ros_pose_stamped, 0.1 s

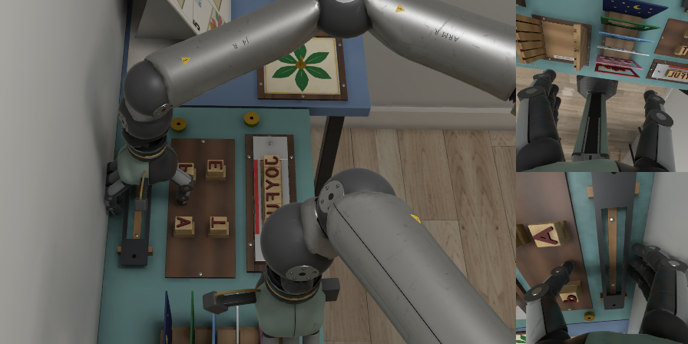R 652 -374 20, 4 -1 -100, 100 -6 4, 87, tips 0 -53 145, 23 51 147, 0 52 147, -23 52 147. L 485 -28 251, 0 0 -100, 0 -100 0, 126, tips 0 76 145, 23 -74 147, 0 -74 147, -23 -74 147. Base. Camera 597 361 1214, -9 -54 -84, -99 9 5
right_pose: {position: {x: 0.6522, y: -0.3739, z: 0.0198}, orientation: {x: 0.729, y: 0.684, z: 0.011, w: 0.015}}
right_gripper: {position: 0.0869}
right_thumb: {thumb_x: 0.0000, thumb_y: -0.0530, thumb_z: 0.1451}
right_index: {index_x: 0.0230, index_y: 0.0514, index_z: 0.1467}
right_middle: {middle_x: 0.0000, middle_y: 0.0516, middle_z: 0.1465}
right_ring: {ring_x: -0.0230, ring_y: 0.0516, ring_z: 0.1465}
left_pose: {position: {x: 0.4848, y: -0.0280, z: 0.2505}, orientation: {x: -1.000, y: 0.000, z: 0.001, w: 0.001}}
left_gripper: {position: 0.1261}
left_thumb: {thumb_x: 0.0000, thumb_y: 0.0757, thumb_z: 0.1449}
left_index: {index_x: 0.0230, index_y: -0.0741, index_z: 0.1465}
left_middle: {middle_x: 0.0000, middle_y: -0.0741, middle_z: 0.1465}
left_ring: {ring_x: -0.0230, ring_y: -0.0741, ring_z: 0.1465}
base: {forward: 0.0000, left: 0.0000, turn_left: 0.000}

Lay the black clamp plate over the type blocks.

right_pose: {position: {x: 0.6518, y: -0.3738, z: 0.0199}, orientation: {x: 0.729, y: 0.684, z: 0.011, w: 0.015}}
right_gripper: {position: 0.0822}
right_thumb: {thumb_x: 0.0000, thumb_y: -0.0500, thumb_z: 0.1451}
right_index: {index_x: 0.0230, index_y: 0.0479, index_z: 0.1467}
right_middle: {middle_x: 0.0000, middle_y: 0.0476, middle_z: 0.1465}
right_ring: {ring_x: -0.0230, ring_y: 0.0476, ring_z: 0.1465}
left_pose: {position: {x: 0.4848, y: -0.0278, z: 0.2505}, orientation: {x: -1.000, y: 0.000, z: 0.002, w: 0.001}}
